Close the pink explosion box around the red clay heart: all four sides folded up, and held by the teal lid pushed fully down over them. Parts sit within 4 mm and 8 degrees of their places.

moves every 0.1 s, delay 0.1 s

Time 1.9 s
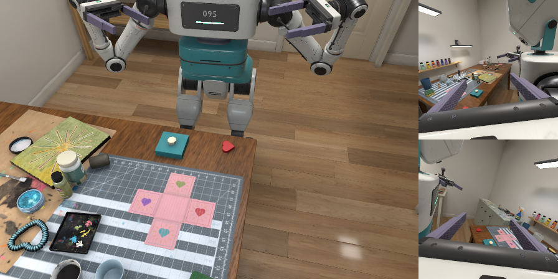C547 R440612481577507437438484423128e398679541 L555609479404507474473491596128e619674524

hold
R500497500 L500497500
R500490500e499490500 L500490500e501490500
R500482500e500482500 L500482500e500482500
R500478500e500478500 L500478500e500478500
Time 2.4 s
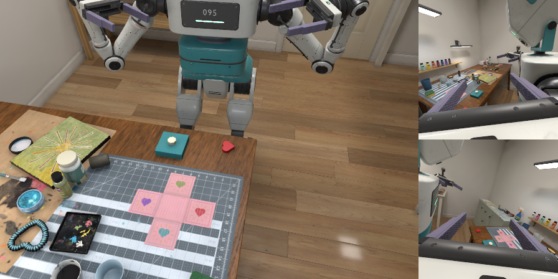C547 R440608481577507437438484423128e398678541 L555606479404507474473491596128e620672524

R500478500e499478500 L500478500e501478499
R500481500e501481500 L500481500e499481501
R500488500e505487501 L500488500e496487502
hold
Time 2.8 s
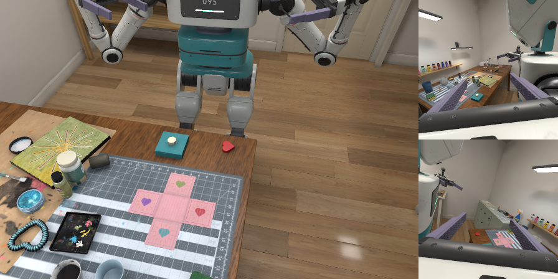C547 R440600481577507437438484423128e397668541 L555597479404507474473491596128e620663524

hold
R500500500
hold
hold
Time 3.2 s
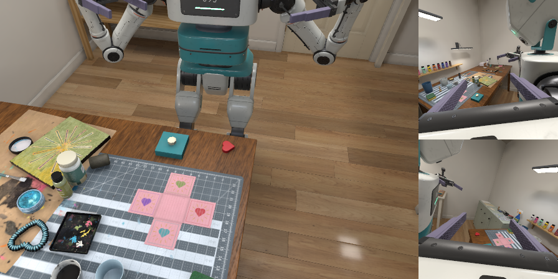C547 R440599481577507437438484423128e399667541 L555597479404507474473491596128e619662524

B503500504
B514500516
B529501533
B542502549
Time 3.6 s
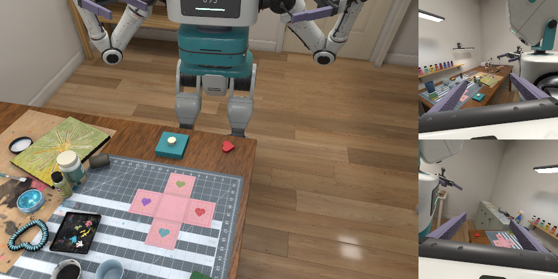C547 R441599476579507439441483421128e398667537 L557596478405507471470491595128e619662524

R501501497 B551503559
R501500499 L501500500 B553503561
B549502556
B538501546
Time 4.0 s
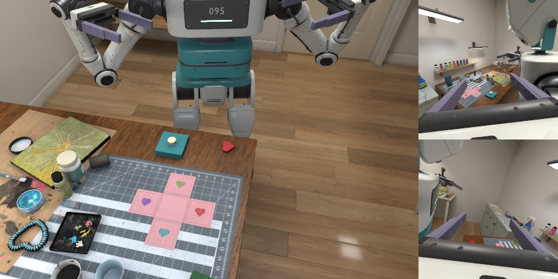C547 R453599443589507454456484412128e400667498 L567597465411507455454491588128e620662522

B524501530
B509501512
R499499503 L499499501
hold
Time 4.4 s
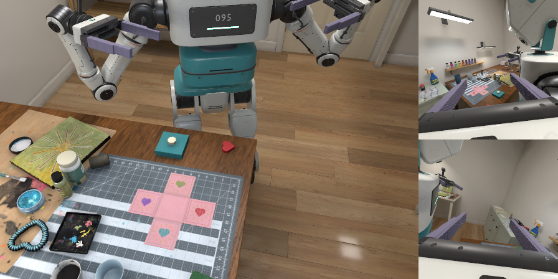C547 R460599430592507461463484409128e403667476 L572597460415507448448491585128e620662522

hold
hold
hold
R500501499500500500460 L500501499500500500460
R500505495501500501460 L498507494500501499460
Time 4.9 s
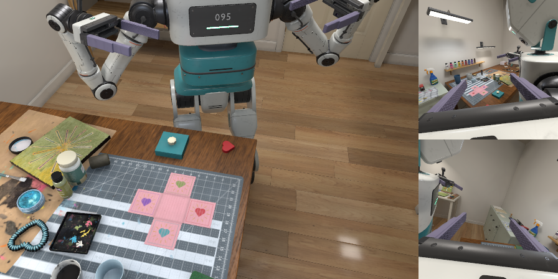C547 R460599431592507461462484409128e403667477 L571597461415507448448491585128e620662522

R500512490501500502460 L497515488501502498460
R501522481502501504500 L494526477502504496500
R502530473503502505460 L492536468502505495500
R502537467504502506460 L491543462502505494460
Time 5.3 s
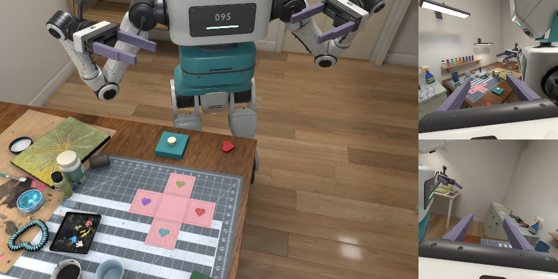C547 R460606425591512460462484409088e405668478 L569605453412511453452492587094e619663521

R501540465505502507460 L490546461502505493460
R501541464505502508460 L489546461503505492460
R501542463505503508460 L486545463503505492460
R502542463505503508460 L478543467502505493473
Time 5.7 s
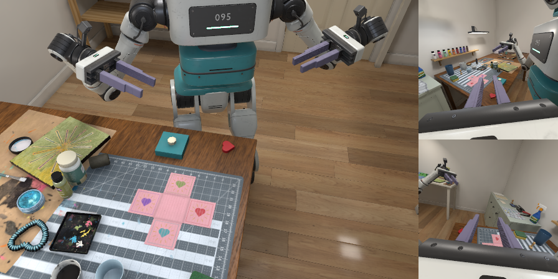C547 R461623410588524460462487408047e406670479 L564624437410521462460493591017e620663517

R503541463505503508460 L469541473502505493500
R504540463505503508460 L461539478501505493500
R505539462505503509479 L456537482501505493500
R505538461506503509500e500494479 L452534486501505493500
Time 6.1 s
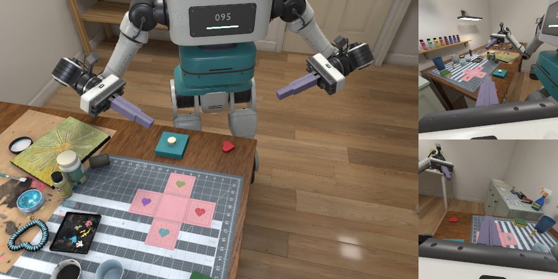C547 R463642394584537459460490409000e406669477 L549642426409531471468494594000e622662509

R503536459506503509500e502493474 L449532491501505492500
R503534457506503509500e503491471 L447529496501506492500
R502532456506503509500e504489469 L446527498501508491500
R502530455506503509500e507488466 L448527495501508491500
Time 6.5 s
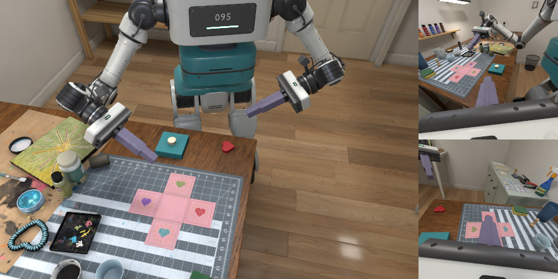C547 R465657376577551461459493409000e407666466 L527656423411541480477496597000e618665496

R502529454506503509500e510486463 L450527489501508490500
R503526452506503510500e514483460 L452527480500508490500
R502523451506504510500e519480458 L454525473500509490500
R502520450507504510500 L455524469499509489500
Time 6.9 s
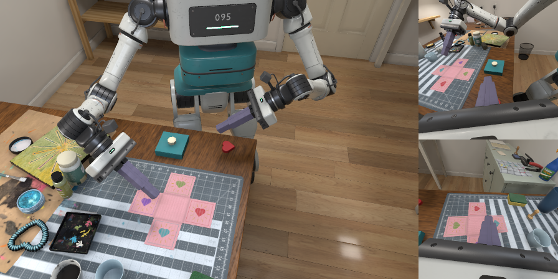C547 R466670356568565465457496410000e411660450 L505668417416554492489497599000e605668476

R502518450507504510500 L455521467498509489500e454487451
R502515452506503510500 L456519468499508490500e452483456
R502513457505503509500 L460517471499508491500e455478462
R501508468503503507500 L470512477498506493500e465480473
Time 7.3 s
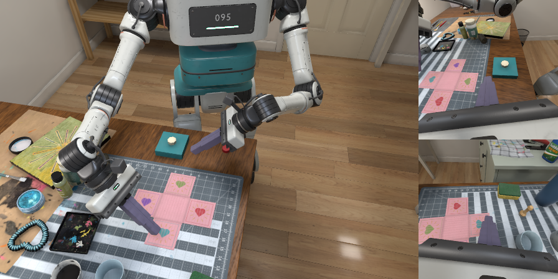C547 R467678338558576470454500411000e422647431 L488676405424565502502499600000e585663455

R500505480502502504500 L481507484498503495500
R500501490 L491503492
R500499496 L497500497
L499500499500500500500
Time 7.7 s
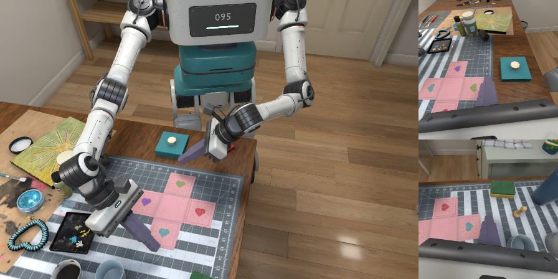C547 R467681329552581473453501412000e430636422 L479680398430571506508500600000e574656447

hold
hold
hold
hold
R500506500500501501500 L502505499
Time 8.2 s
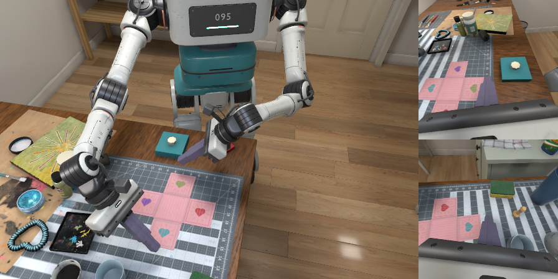C547 R467680329552581472452500412000e430636422 L479680398430571506508500600000e574656447

R500511501 L503511499
R500517501 L501517499
R500519501 L500519499
R501517501 L499516499
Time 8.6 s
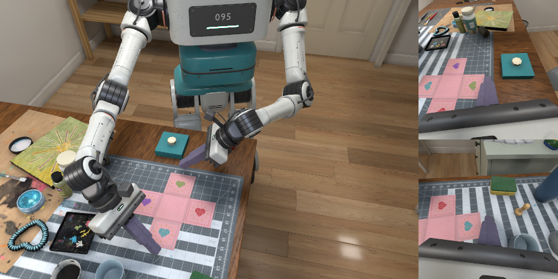C547 R467686329551581471452500413000e430638423 L479686398430571506508500600000e575657448

R501511501 L500512499
R500505501
hold
hold
